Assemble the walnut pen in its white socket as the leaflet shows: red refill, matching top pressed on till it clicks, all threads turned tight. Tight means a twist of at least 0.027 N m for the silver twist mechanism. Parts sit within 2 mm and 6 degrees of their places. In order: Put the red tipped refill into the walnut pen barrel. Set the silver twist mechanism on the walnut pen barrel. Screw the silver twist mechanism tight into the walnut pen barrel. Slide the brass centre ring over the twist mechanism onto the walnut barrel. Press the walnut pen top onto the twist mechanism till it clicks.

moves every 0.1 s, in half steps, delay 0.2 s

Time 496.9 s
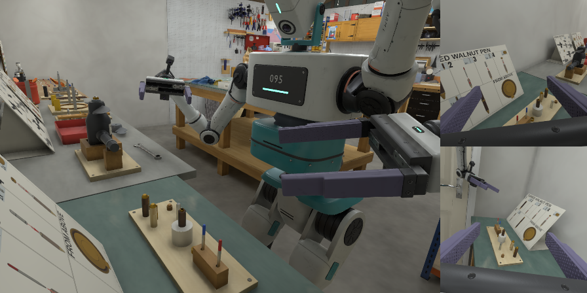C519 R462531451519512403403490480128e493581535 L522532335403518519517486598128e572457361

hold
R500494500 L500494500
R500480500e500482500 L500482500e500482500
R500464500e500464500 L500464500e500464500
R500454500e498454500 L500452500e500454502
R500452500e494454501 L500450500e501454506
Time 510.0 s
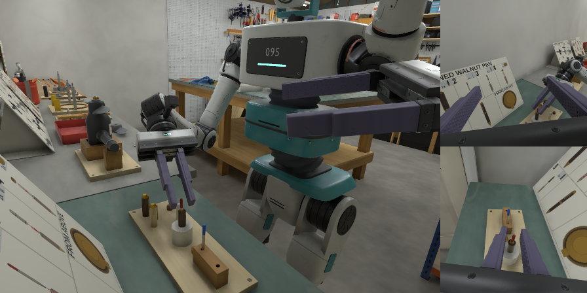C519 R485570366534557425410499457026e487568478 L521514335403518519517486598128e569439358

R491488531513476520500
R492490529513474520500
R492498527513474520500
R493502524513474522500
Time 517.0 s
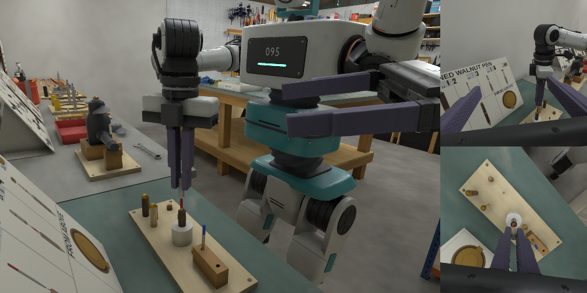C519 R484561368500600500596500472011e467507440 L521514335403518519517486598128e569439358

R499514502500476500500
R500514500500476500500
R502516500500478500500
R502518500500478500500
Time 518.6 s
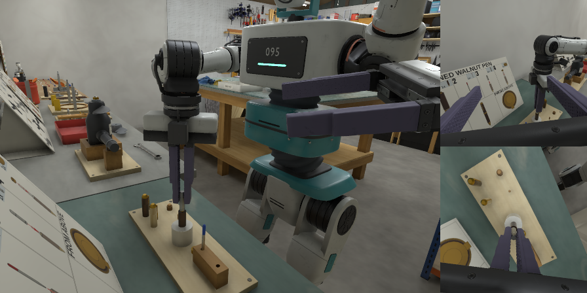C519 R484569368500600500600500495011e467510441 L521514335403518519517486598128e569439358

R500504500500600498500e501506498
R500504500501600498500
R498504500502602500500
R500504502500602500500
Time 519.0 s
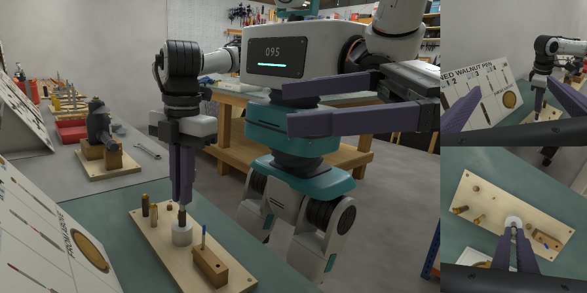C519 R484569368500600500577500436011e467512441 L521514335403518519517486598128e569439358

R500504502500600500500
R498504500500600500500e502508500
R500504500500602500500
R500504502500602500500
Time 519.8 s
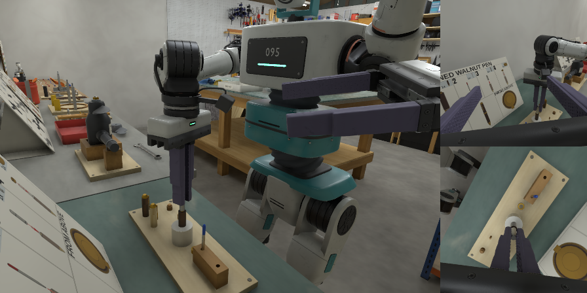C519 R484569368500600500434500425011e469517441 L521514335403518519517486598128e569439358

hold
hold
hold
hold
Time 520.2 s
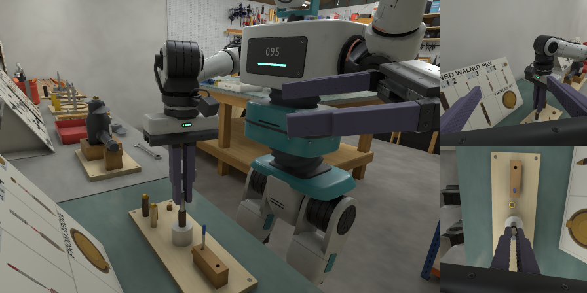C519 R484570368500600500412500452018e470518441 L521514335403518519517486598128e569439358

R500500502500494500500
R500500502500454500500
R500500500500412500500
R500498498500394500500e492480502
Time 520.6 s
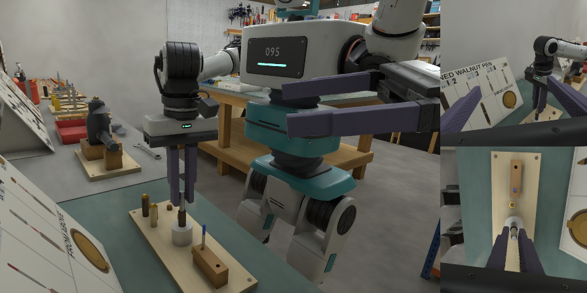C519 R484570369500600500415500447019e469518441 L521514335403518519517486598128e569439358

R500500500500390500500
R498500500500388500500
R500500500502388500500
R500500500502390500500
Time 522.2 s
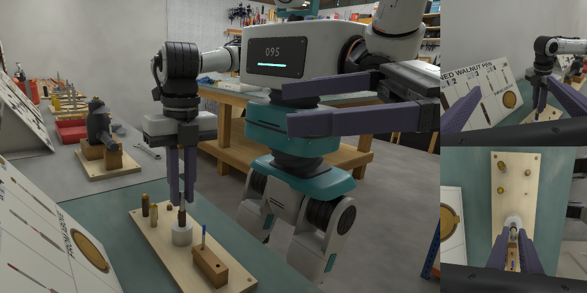C519 R484570369500600500582500557019e466510442 L521514335403518519517486598128e569439358

R500500500500390500500
R500500500500388500500
R500500500500388500500
R500500500500390500500e499492502
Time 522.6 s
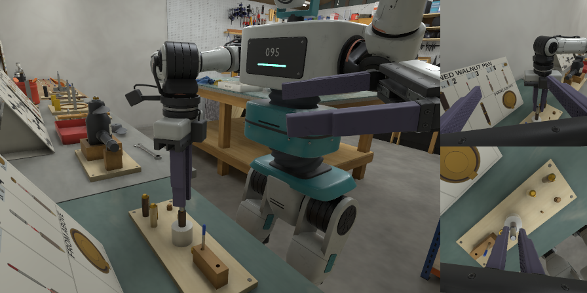C519 R484570369500600500513500599019e466508442 L521514335403518519517486598128e569439359

R500500500500390500500
R500500500500390500500
R502500500500390498500
R500500500500390498500e498492500
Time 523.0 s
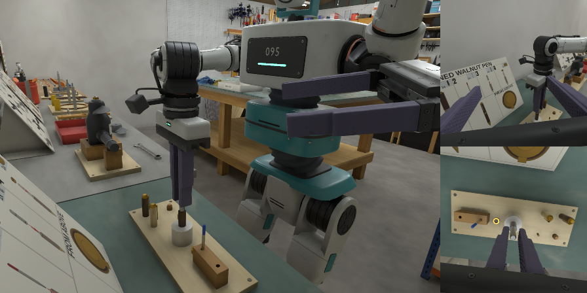C519 R484570369500600501435500576019e466507441 L521514335403518519517486598128e569439358

R500500500498396500500
R498500500498436500500
R500500500500478500500
hold
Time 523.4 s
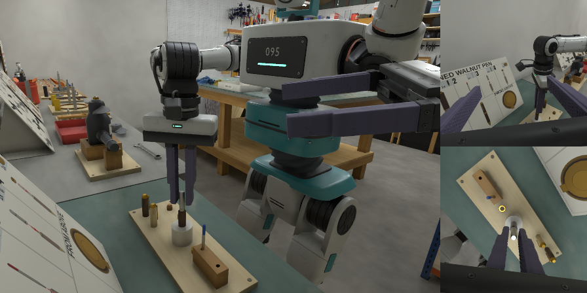C519 R484570369500600500400500499019e466506442 L521514335403518519517486598128e569439358

R500500500500500500489
hold
hold
hold
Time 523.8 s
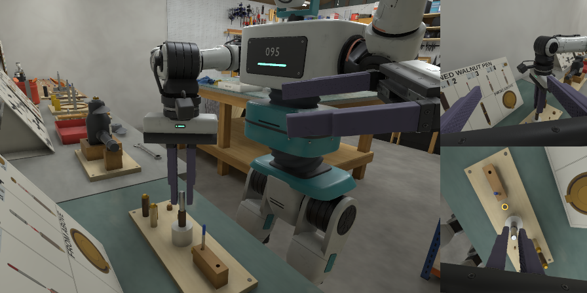C519 R484570369500600500400500495018e466506442 L521514335403518519517486598128e569439358

R500500500500508500500
R500500500500546500500
R500500500500588500500
R500500500500606500500e501502498
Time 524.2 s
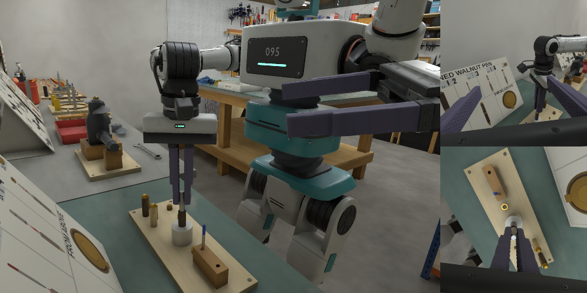C519 R484570369500600500400500497011e466506442 L521514335403518519517486598128e569439358

R500500500500610500500
R500500500500612500500
R500500500500612500500e501498496
R500500500500610500500
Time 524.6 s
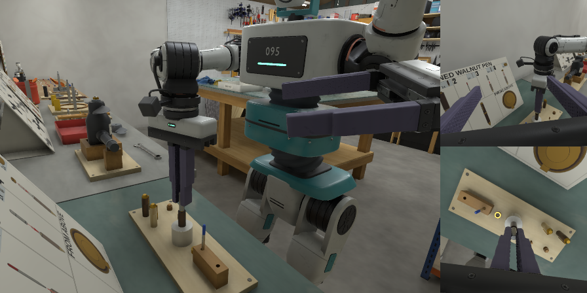C519 R484570369500600500431500572011e466507442 L521514335403518519517486598128e569439358

R500500500500610500500
R500500500502610500500
R500500500502610500500
R500500500500610500500
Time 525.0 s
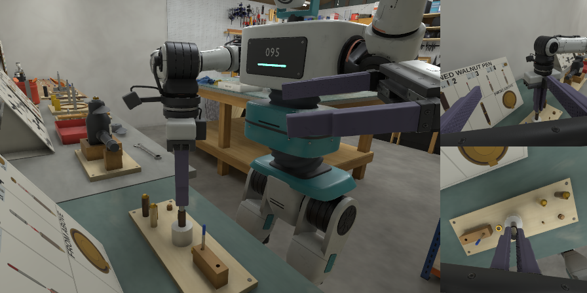C519 R484570368500600499507501600011e466508442 L521514335403518519517486598128e569439359

R500500502500612500500e500498498
R500500502502612500500
R500500500502610500500
R500500500502610500500
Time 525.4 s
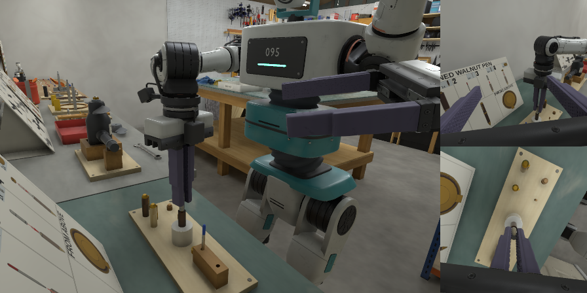C519 R484570368500600499579500561011e466509442 L521514335403518519517486598128e569439358

R500500502500610500500
R500500502500610500500
R500500500502610500500e504506499
R500500500502612500500
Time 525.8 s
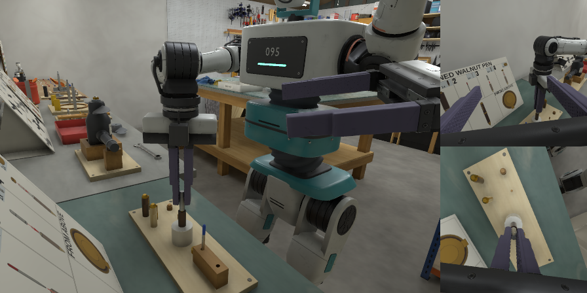C519 R484570368500600499599500483011e467511442 L521515335403518519517486598128e569439358

R500500500500612500500
R500500502500610500500e500504500
R500500502500610500500
R500500500500610500500
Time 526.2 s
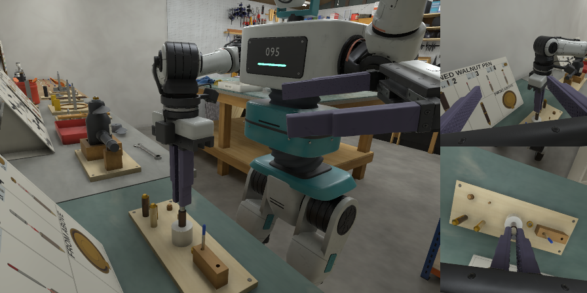C519 R484570368500600500562500422011e467513441 L521514335403518519516486598128e569439358

R500500500500610500500
R500500500502610500500
R500500500502612500500
R500500500500612500500e504510499
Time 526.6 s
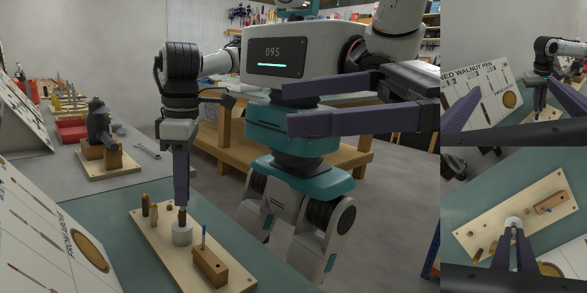C519 R484570368500600500474500403011e469516441 L521514335403518519517486598128e569439358

R500500502500602500500
R500500502500564500500
hold
hold
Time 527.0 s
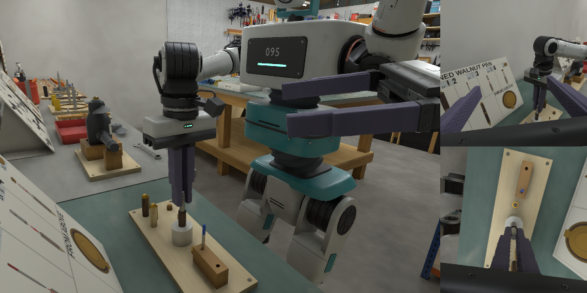C519 R484570369501600500414500449011e469518441 L521514335403518519517486598128e569439358

R500500500500500500500
hold
R500500500500500500508
hold
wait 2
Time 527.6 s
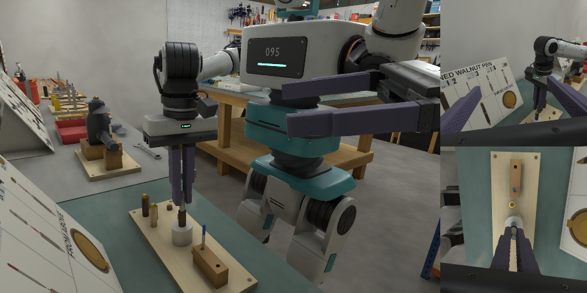C519 R484570369500600500412500453011e469518441 L521514335403518519517486598128e569439358

R500500500500492500500
R500500500500454500500
R500500500500412500500
R500500500500394500500e494482499
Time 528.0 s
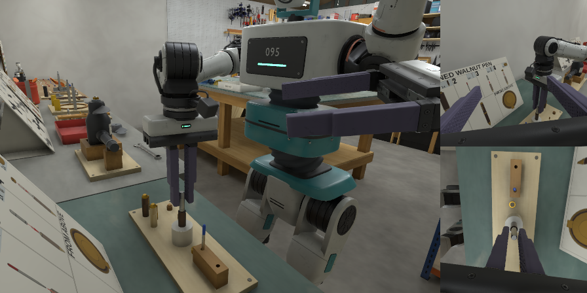C519 R484570369500600500413500451019e469518441 L521514335403518519517486598128e569439358

R500500500500390500500
R498500500500390500500
R500500500500390500500
R500500500500390500500
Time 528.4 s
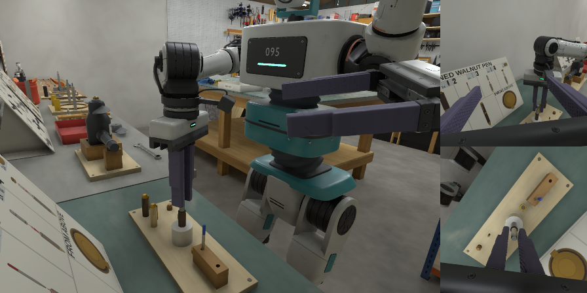C519 R484570369500600500478500402019e468515441 L521514335403518519517486598128e569439358

R500500500500388500500e496484499
R500500500500388500500
R500500500500390500500
R500500500500390500500
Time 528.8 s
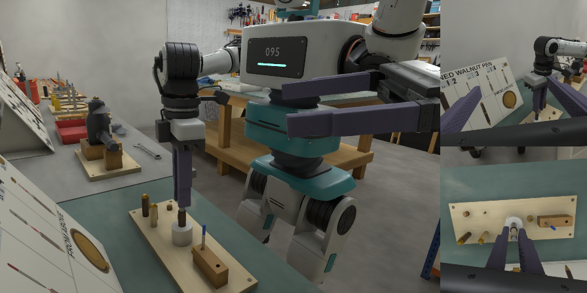C519 R484570368500600500558500419019e467512442 L521514335403518519517486598128e569439358

R500498500500390500500
R500498500500390500500e498486499
R500500500500390500500
R500500500500390500500
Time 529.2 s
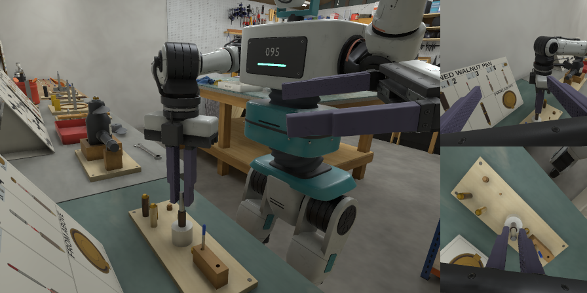C519 R484570369500600500599500488019e467510442 L521514335403518519517486598128e569439358

R500500500500388500500
R500500500500388500500
R500500500500390500500e498486500
R500500500500390500500
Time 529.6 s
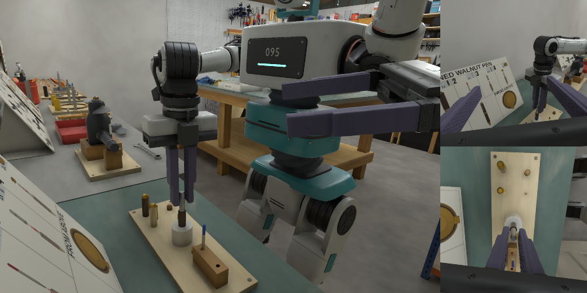C519 R484570369500600500575500566019e466509442 L521514335403518519517486598128e569439358

R500500500500390500500
R500500500498390500500
R500500500498390500500
R500500500500390500500
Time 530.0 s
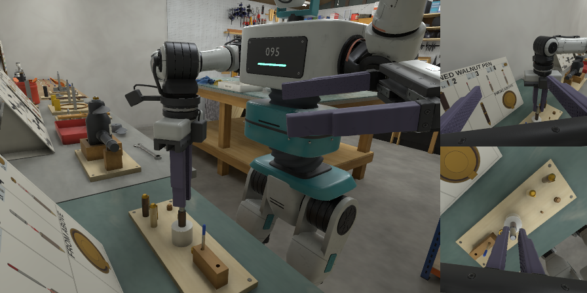C519 R484570369500600500502500600019e466508442 L521514335403518519517486598128e569439358

R500500500500388500500e500490498
R500500500500388500500
R500500500500390500500
R500500500500390500500
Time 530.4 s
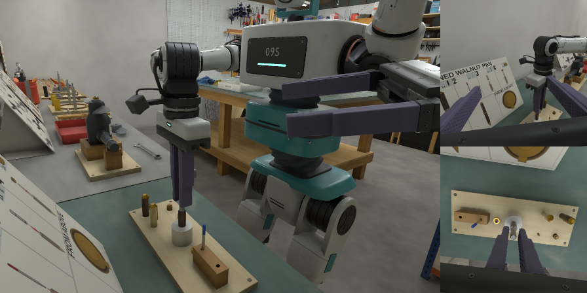C519 R484570369500600500427500569019e466506442 L521515335403518519516486598128e569439358

R500500500500396500500
R500500500500436498500
R500500500500478498500
hold
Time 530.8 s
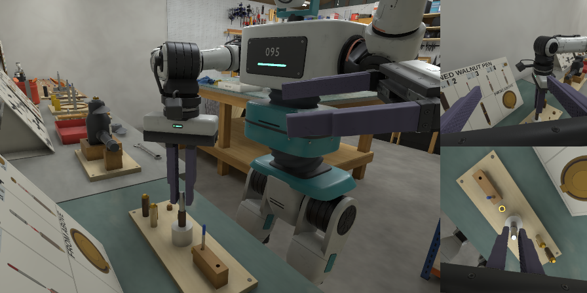C519 R484570369500600500400500505019e466506442 L521514335403518519517486598128e569439358

R500500500500500500489
hold
hold
hold
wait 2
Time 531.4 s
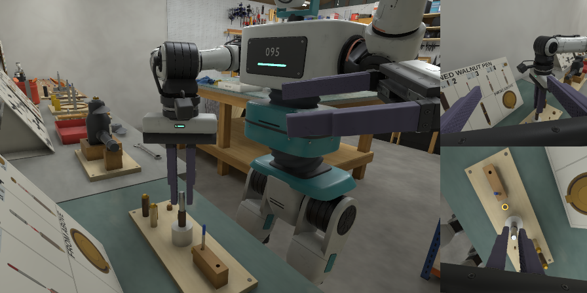C519 R484570369501600500400501495012e466506442 L521514335403518519517486598128e569439358

R500500500500508500500e500490498
R500500500500546500500
R500500500500588500500
R500500500500608500500
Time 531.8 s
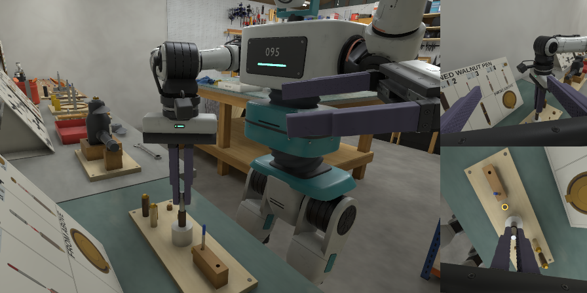C519 R484570369500600500400500502011e466505442 L521515335403518519517486598128e569439359

R500500500500610500500
R500500500500610500500
R500500500502610500500e502500500
R500500500502610500500
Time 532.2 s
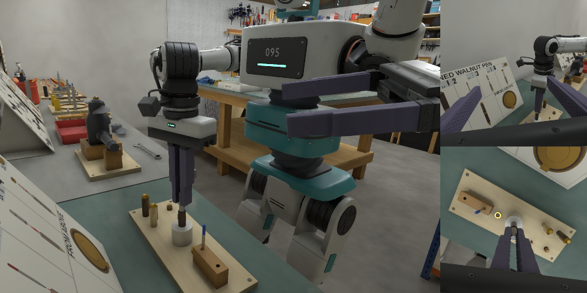C519 R484570369500600500431501572011e466507442 L521514335403518519517486598128e569439359

R500500500500612502500
R500500500500612502500
R500500500500610500500e500502500
R500500500500610500500
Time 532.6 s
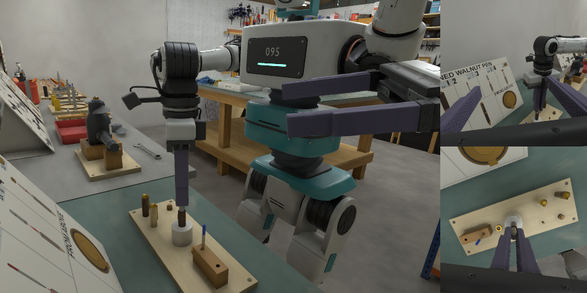C519 R484570368500600500507500600011e466508442 L521514335403518519517486598128e569439358

R500500500502610500500
R500500500502610500500
R500500502500610500500e500504500
R500500502500612500500
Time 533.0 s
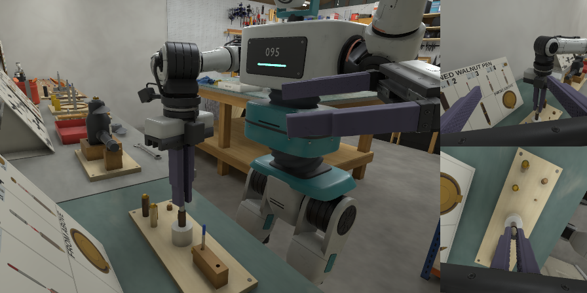C519 R484570368500600500572500570011e466509442 L521514335403518519517486598128e569439358

R500500502500612500500
R500500500502610500500
R500500500502610500500e504506499
R500500500500610500500
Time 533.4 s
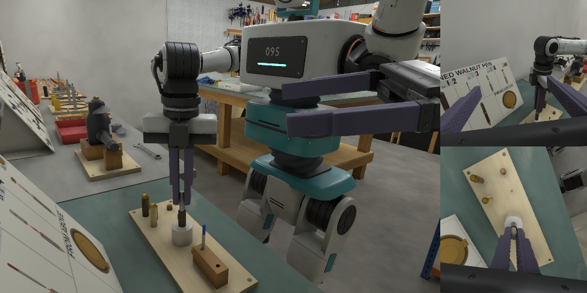C519 R484570368500600499600500493011e467511442 L521514335403518519517486598128e569439358

R500500502500610500500
R500500500500612500500e502504500
R500500500500610500500
R500500500500610500500
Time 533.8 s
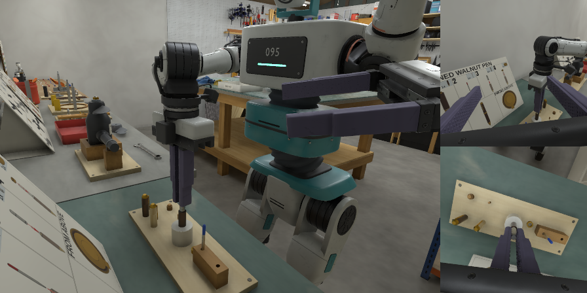C519 R484570368500600500554500416011e467513441 L521514335403518519517486598128e569439358

R500500500500610500500
R500502500500610500500
R500500502500612500500e504512499
R500500502500612500500
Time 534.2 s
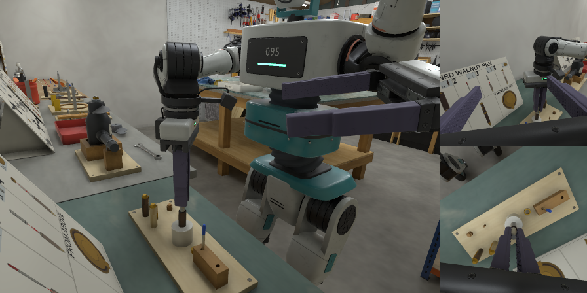C519 R484570368500600500474500403011e469515441 L521514335403518519517486598128e569439358

R500500500500602500500
R500500500500564500500e501500498
hold
hold
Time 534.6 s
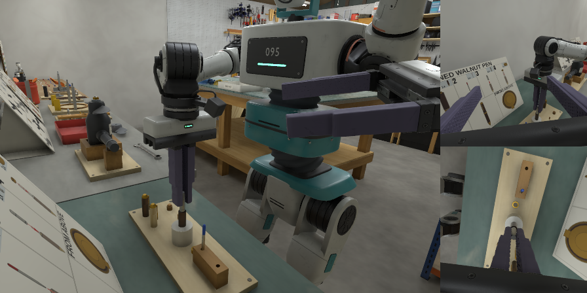C519 R484570368500600500417500444011e469518441 L521514335403518519516486598128e569439358

R500500500500500500500
hold
hold
R500500500500500500508
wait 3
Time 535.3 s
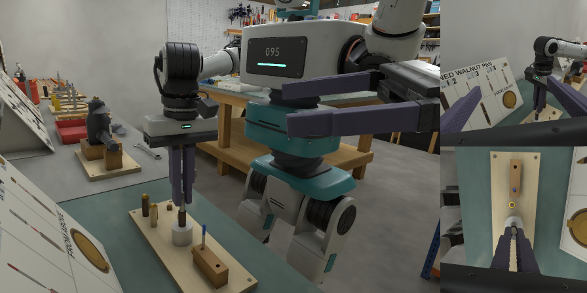C519 R484570368500600500412500453011e469517441 L521514335403518519517486598128e569439358

hold
hold
R500500500500492500500
R500500500500454500500
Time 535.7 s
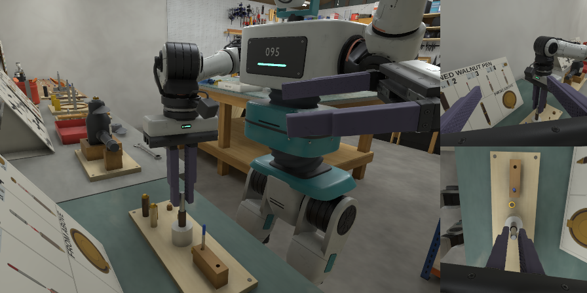C519 R484570368500600500412500453019e469517441 L521514335403518519517486598128e569439358

R500500500500412500500
R500500500500392500500
R500500500500390500500
R500500500500390500500
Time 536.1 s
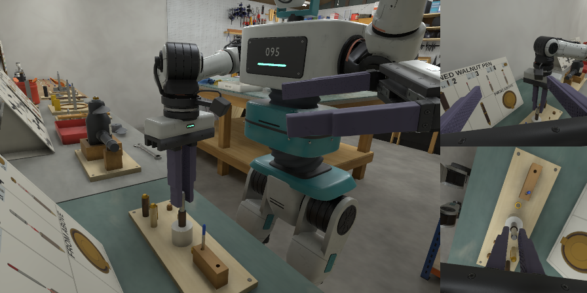C519 R484570369500600500441500419019e469516441 L521514335403518519517486598128e569439358

R500500500500390500500e494484501
R498500500502390500500
R498500500500390500500
R502500500500388500500
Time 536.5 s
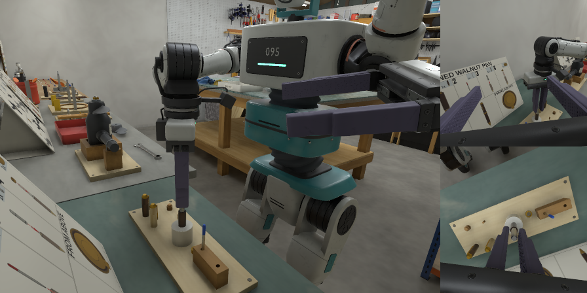C519 R484570368500600500530500404019e468513441 L521514335403518519517486598128e569439358

R500500500500388500500
R500500500500390500500e496488501
R500500500500390500500
R500498500500390500500
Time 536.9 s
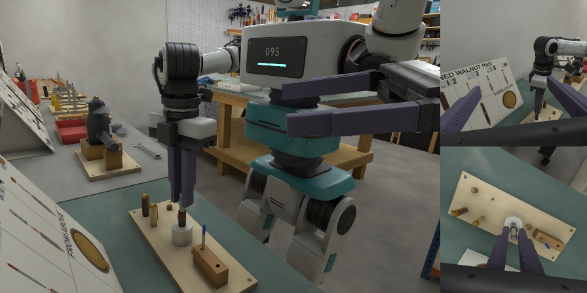C519 R484570369500600500586500449019e467512441 L521514335403518519517486598128e569439358

R500500500500390500500
R500500500500390500500e498490500
R500500500500388500500
R500500500500388500500
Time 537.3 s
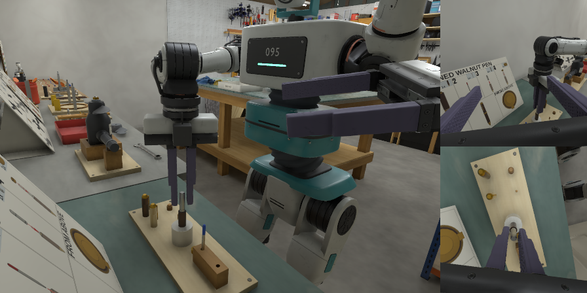C519 R484570369500600500592500539019e467510442 L521514335403518519517486598128e569439358

R500502500500390500500
R500500500500390500500e498486500
R500500500500390500500
R500498500498390500500
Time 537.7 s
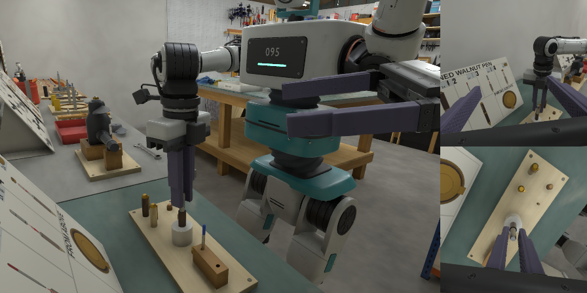C519 R484570369500600500543500591019e466509442 L521514335403518519517486598128e569439358

R500500500498390500500
R500500500500390500500
R500500500500388500500
R500500500500388500500e498488500
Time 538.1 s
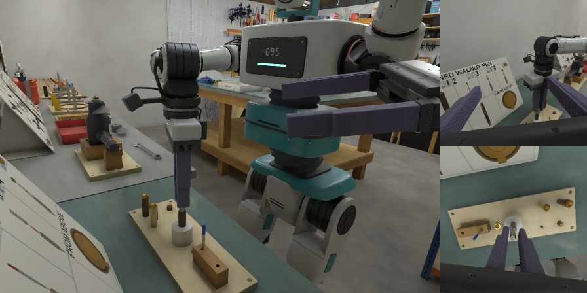C519 R484570369500600500452500588019e466507442 L521514335403518519517486598128e569439358

R500500500500390500500
R500500500500390500500
R500500500500398498500
R500500500500436500500
